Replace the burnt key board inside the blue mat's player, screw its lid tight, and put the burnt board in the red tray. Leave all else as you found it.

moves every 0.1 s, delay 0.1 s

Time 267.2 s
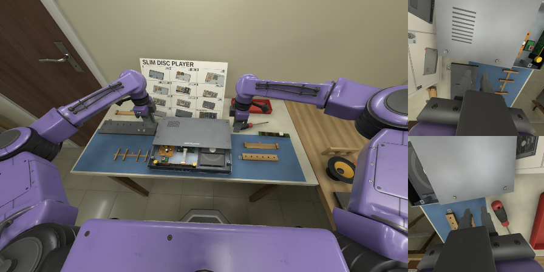C555 R539629352500600490507510599025e595549298 L438629359500600490493490401024e389575296 E502555

hold
R500500500
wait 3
R500503500500500500506 L500504500500500500506
R500508500 L500508500
R500516499500501500500 L501516501500501500500
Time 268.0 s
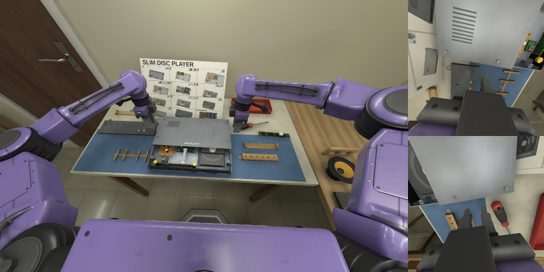C555 R539630352500600491507509599030e594550298 L438630359500600491493491401030e389575296 E502555

R500523499 L501523501
R500529500 L501529501
R499530500 L502532500
R496527500 L504527500e503513501
R493520500e494512506 L508521499e505512502
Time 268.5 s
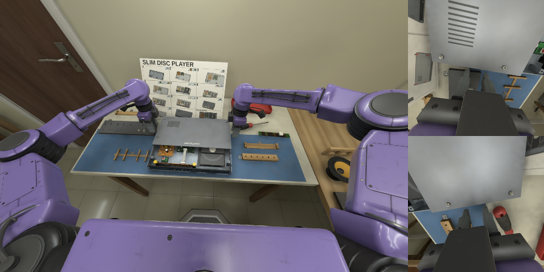C555 R539639352500600490508510599031e594553300 L438639359500600490492490401030e390578296 E502555

R491512500e495509505 L509512499
R491505501 L509506499
hold
R495501500500500500500
hold
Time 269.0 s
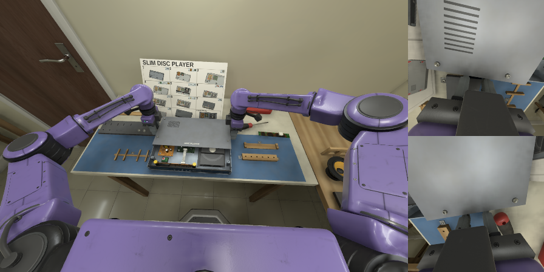C555 R538643352500600490508510599031e592556302 L440643360499600491493491401030e391582297 E502555

hold
R495499499 L506499499
R495496498 L506495498
R495491492500501501500 L506491493
R494487484 L506486485499501499500
R493484471 L505484472
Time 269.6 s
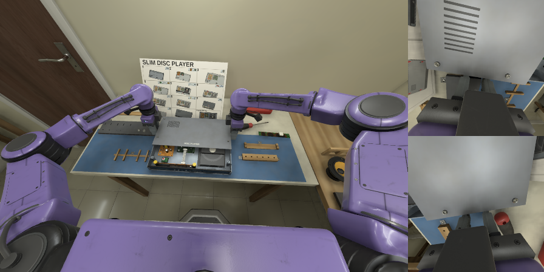C555 R538642350501600490508510599031e592555301 L440642358499600491492491401030e391581296 E502555

R492486461 L503485461500501499500
R491488454e517484485 L502488453e476495474
R491491452501501501500e517486485 L502492451501500499500
R491494455503501501500 L503495454502501498500
R491497460504501501500 L503498460503501498500
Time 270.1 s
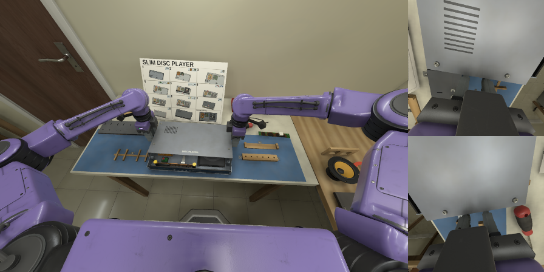C555 R537638337501600491508509599030e597550297 L439638344498600492492492401030e383578289 E502555

R492500470504501501500 L504500470504501498500
R492501479504501502500 L504502479504500498500
R493501488 L505502487
R493500493
hold
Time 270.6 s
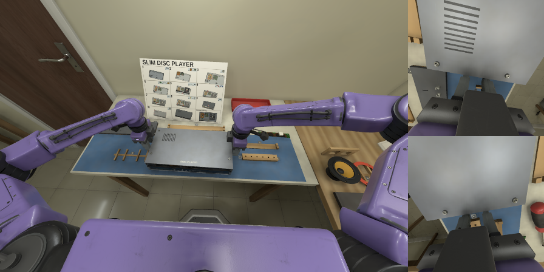C555 R536639327501600497508503600030e601546293 L438639335499600497492497400030e377578280 E502555

L505499497
R494498498500501501500
R494498499
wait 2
R494499499501500501500 L505499498501500499500
R493500499502500501500 L505500497502500499500
R493501498503500501500 L504501496503500498500
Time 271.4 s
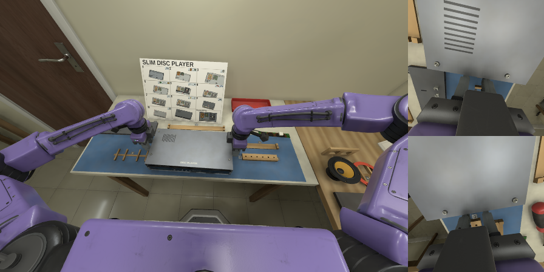C555 R536639327501600497508503600030e601546293 L438639335499600497492497400030e377578280 E502555

R493501498503500501500 L505502497503500498500
L505501497
hold
hold
hold
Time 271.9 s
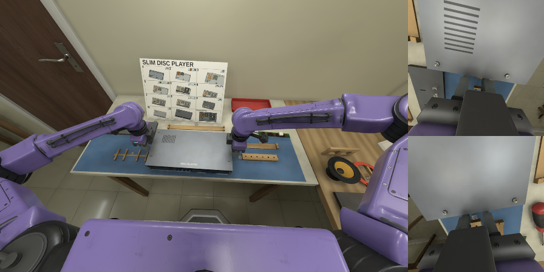C555 R536640327502600500507500600030e601546293 L438640334499600500493500400030e376578278 E502555

R493499500502501502500 L505499499501501499500
R493500500 L505500499502501499500
R493501500
R493501500501500501500 L505501499
R493501499
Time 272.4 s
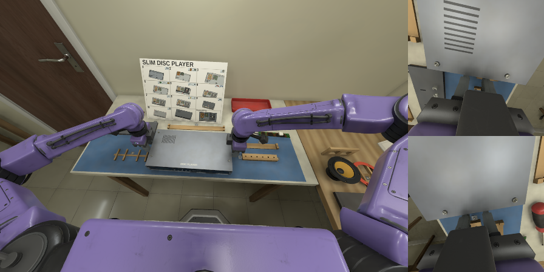C555 R536640327501600501508499600030e601546293 L437640334499600501493501400030e375578278 E502555

L505500499
hold
L505499499
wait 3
R493497500 L505497499
R494496500 L505496499
hold
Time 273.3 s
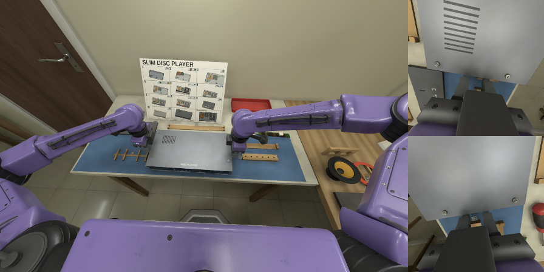C555 R536641326502600501507499600030e601546293 L437641334499600501493501400030e375578278 E502555

L505496499500500498500
hold
hold
hold
L505500498
R493498500501500501500 L505501498501500498500
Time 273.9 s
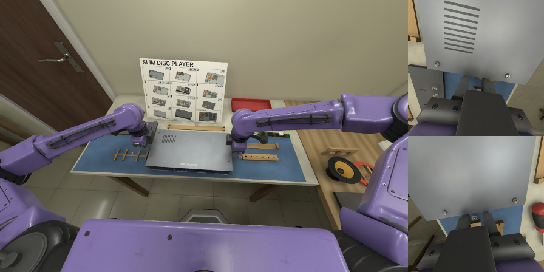C555 R536641326502600501507499600030e601546293 L438641334499600501493501400030e375578277 E502555

hold
hold
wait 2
R494498500 L505500498499500498500
R494499500499500501500 L505501498
R494501500 L505502498
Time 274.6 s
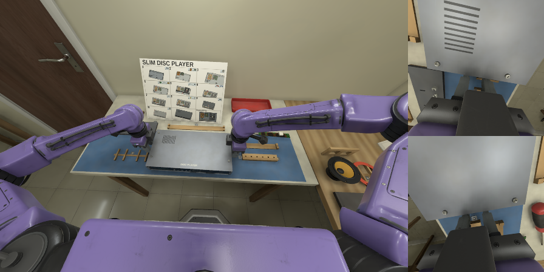C555 R536641327502600502507498600030e600546293 L438641334500600502493502400030e375578277 E502555

R494502500 L505502499
R494502500 L505502499
R494502500e501505502 L505502499
hold
hold
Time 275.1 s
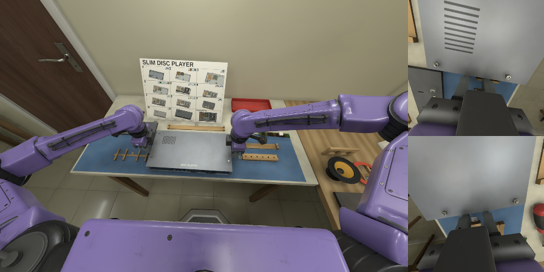C555 R536642327503600501507499600031e600547294 L438642334500600501493501400030e375578277 E502555

hold
hold
R497500500 L502501499
R500498499 L500499500
R503492498500501502500 L496492501499501499500
R506485497 L494484502
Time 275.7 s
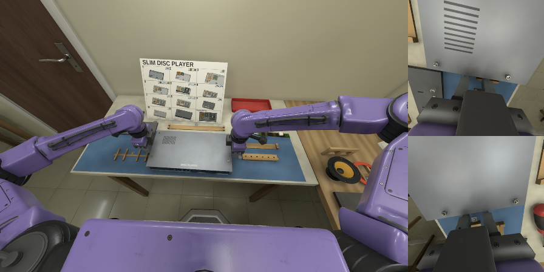C555 R536642327502600501507499600031e601547294 L438643334501600501493501400030e375578277 E502555

R507480497 L493478501
R505480498499501501500 L496479500499501501500
R503486499 L498485500
R501492500 L499492500
hold
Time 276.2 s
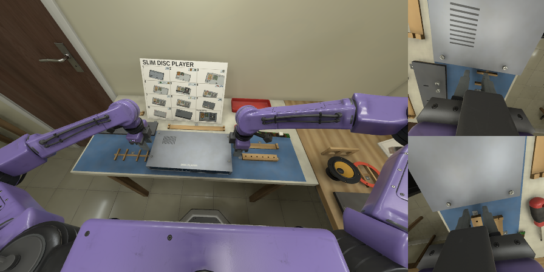C555 R537636326500600501508499600031e604545290 L436636334501600500492500400030e375576277 E502555

hold
hold
hold
R500496500500500500490 L500496500500500500490
R500492500 L500492500
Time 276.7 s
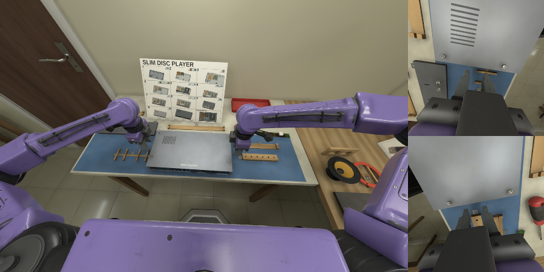C555 R538635326500600500509500600029e604544290 L436635334500600500491500400030e375576277 E502555

R500486500 L500486500
R500483500 L500483500
R500484500 L500484500e500498500
R500488500 L500487500e500499500
R500493500 Le500500500
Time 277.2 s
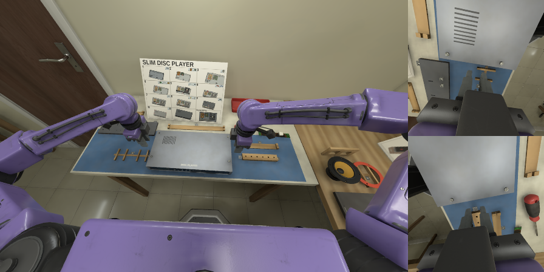C555 R538630326500600500509500600021e605542288 L436630334500600500491500400020e375575277 E502555

hold
hold
hold
hold
R505498508500498500526
R511496519500496501500e506508500
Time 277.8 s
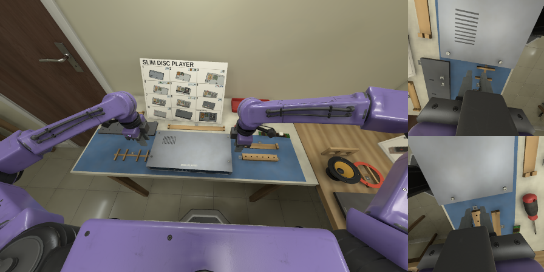C555 R538629326500600500509500600021e605541288 L436629334500600500491500400020e375575277 E502555

R521492538500492502500e509513500
R530490556500488502500e508518503
R537487569500485503500e504519506
R541487575500483503500e498519511
R542487576500483503500e493520515
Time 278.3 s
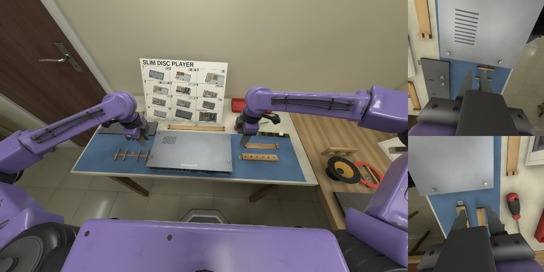C555 R545627340498600499498501600047e607546288 L436629334500600500491500400020e375575277 E502555

R540490573501484503500
R533499560501487502500
R524509544501491502500
R514515526
R507516513501497500500
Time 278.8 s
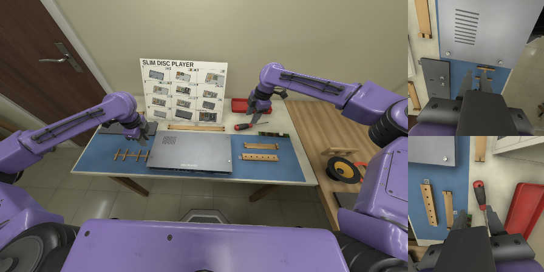C555 R559624365495600498479501598047e603553294 L436629334500600500491500400020e375575276 E502555

R503512505
R501508502
hold
R500502500
hold
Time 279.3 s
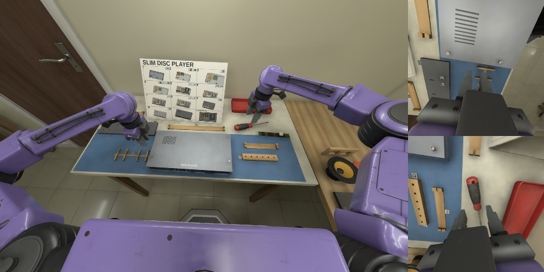C555 R561629369494600499476500597047e602556296 L436629334500600500491500400020e375575277 E502555

hold
hold
R500506500
R500514500
R500527500
R500537501
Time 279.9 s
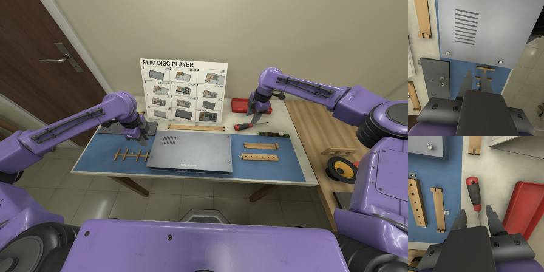C555 R561631369495600499476500597047e602557297 L436629334500600500491500400020e375575277 E502555

R500540501e498520505
R500539500
R500529500
R500519500
R500510500
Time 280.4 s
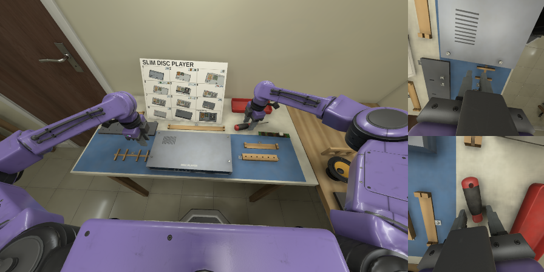C555 R561645369495600499476500597047e600563298 L436629334500600500491500400020e375575276 E502555

hold
hold
hold
hold
R500500500500500500460 L500491500500500500535
R500500500500500500460 L501481500500499500500
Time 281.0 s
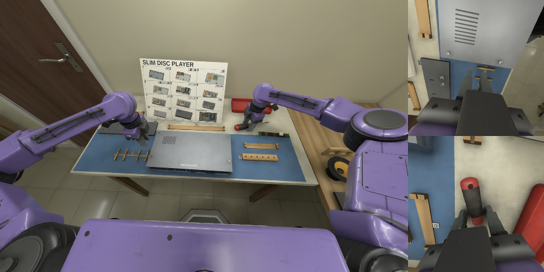C555 R561646369495600499476500597047e600564299 L436629334500600500491500400020e375575277 E502555

R500500500500500500466 L506464499500496498500
L514452496498491496500
L531447492495479490500e506487511
R500498500 L549448487492468485500
R500491500 L565452484490457480500
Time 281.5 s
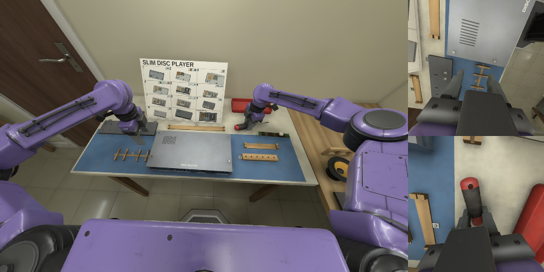C555 R561646369495600499476500597030e600564299 L439617333504600499500499400055e376571278 E502555

R500480499 L575455481487451477500
R498461496500501501500 L581457480484448476500
R493446491500502504500e511477488 L583457479480447475500e512488517
R483441478499504509500e519476481 L584457479476448475500e514490518
R471444464498506514500e527480474 L583457479472450475500e516491519
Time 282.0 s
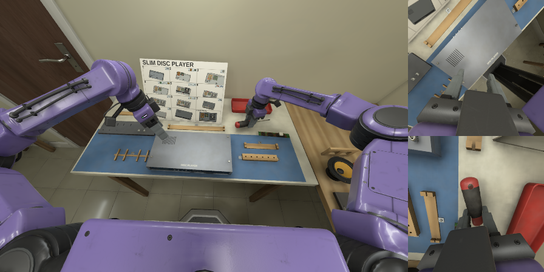C555 R561640368494600499477500597030e602560297 L463601327530595495548480415055e380565284 E502555

R460451449498508520500 L582457480470453475500e517490519
R452457439497509524500 L577459482470456476500e516489517
R447460433497510527500 L564465485474464480500e513492514
R445461430496511528500 L548474489480473484500e510494510
R444461430497511528500 L529484493488484490500e506497506
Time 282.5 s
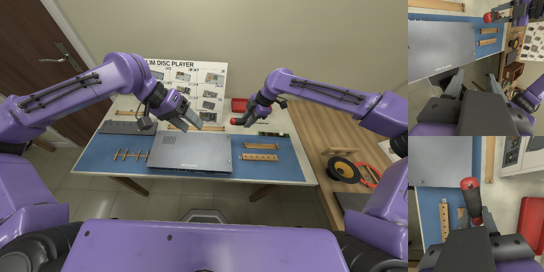C555 R546619351470595500487496599030e614554285 L496584320563577493574437477055e386561291 E502555

R444462430496511528500 L515492497e501499502
R447463432497510527500 Le501499501
R451465438497509526500
R462472451497507521500
R473480466498505515500
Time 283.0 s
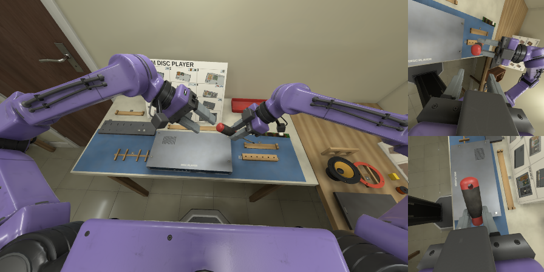C555 R526605326440580504503497600030e625556271 L503580318570571495570429494055e387560292 E502555

R485489480
hold
hold
hold
hold
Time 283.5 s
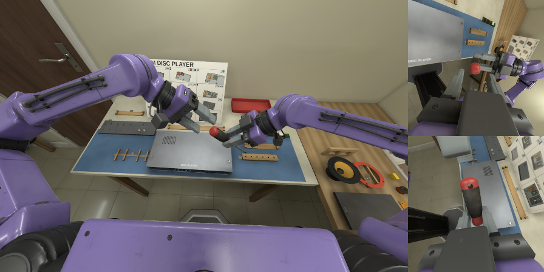C555 R519600317430571506507500600030e627557267 L503580318571571495570429494055e387560292 E502555

hold
L504504500
L509510499500499500500
R500499500 L519520498
L527529498
L531533498
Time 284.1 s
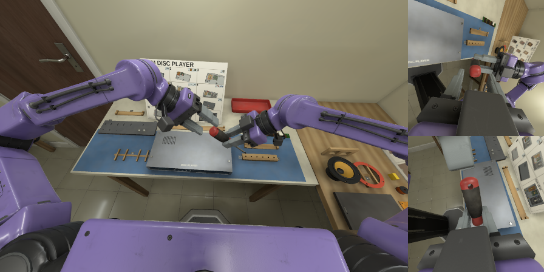C555 R519600317430571505507500600030e627557267 L505583318571571495570429494055e389560294 E502555

L531533498
L525526498e517509516
L518518498e511507511
hold
hold
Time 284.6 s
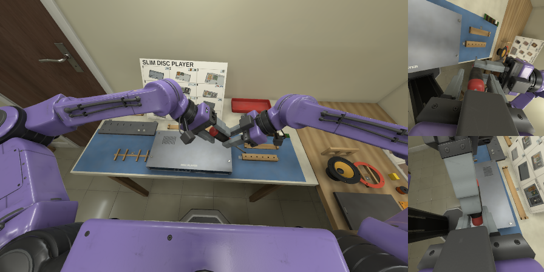C555 R519600317430571505507500600030e627557267 L516594317571571495571429495055e395562300 E502555

hold
hold
L500501500500500500460
L500500500500500500460
L500500500500500500460
L500500500500500500490
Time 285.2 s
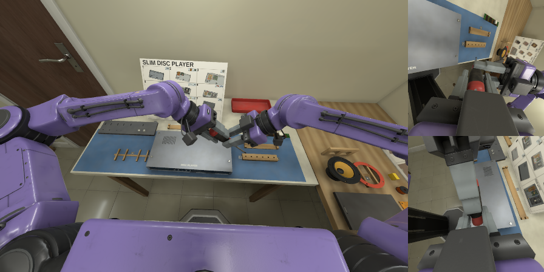C555 R519600317430571506508499600030e627557267 L517595317571571495570429495031e396563301 E502555

L500500500500501500490
L500500500500501500490
hold
hold
hold
R500500499500500500526
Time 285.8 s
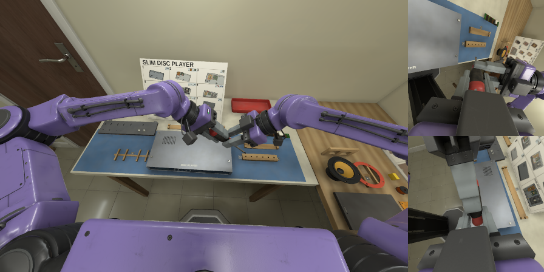C555 R519600317430571506508499600030e627557267 L517595317571571495570429495030e396563301 E502555

hold
hold
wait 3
R503497500
R508491500
R520481499
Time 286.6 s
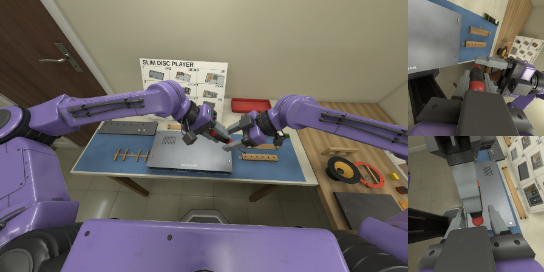C555 R519600317430571506508500600056e627557266 L517595317571571495570429494030e396563301 E502555

R535470497
R554465495
R572467492
R588475490
R600483488
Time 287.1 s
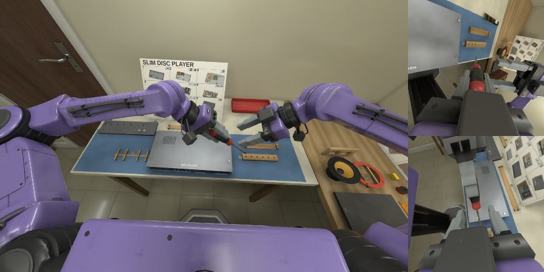C555 R533590316430571507509499600056e632561255 L517595317571571494570429495030e397563301 E502555

R606489487499499500500 L501499500499498501500
R608493486 L502498500497495504500
R597495487 L504495499492488510500
R579497489 L506491498486480519500
R554498492 L509488497482471527500e545441508
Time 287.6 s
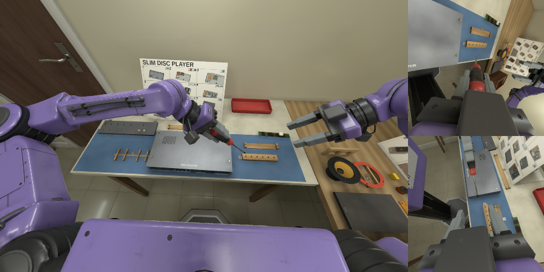C555 R571585311429571507509499600056e635576233 L517594317568573496573432499030e398560301 E502555

R531500495 L512486496480463533500e559429504
L514488495481457535500e572426497
R505500499 L516490495484453536500e582428489
L517495495488453535500
R500500500500500500500 L517499495492455533500e588442470
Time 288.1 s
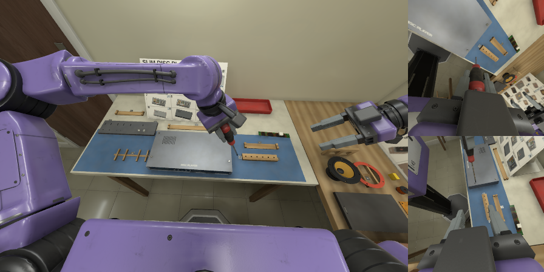C555 R585585309430571506508500600056e634579230 L522590315535594498582470549030e419536303 E502555

R500500500 L515504496496463527500e578454466
L510508497499474519500e559469470
L505509499500485510500e537482479
L502508500e520490486
L500506501500497501500
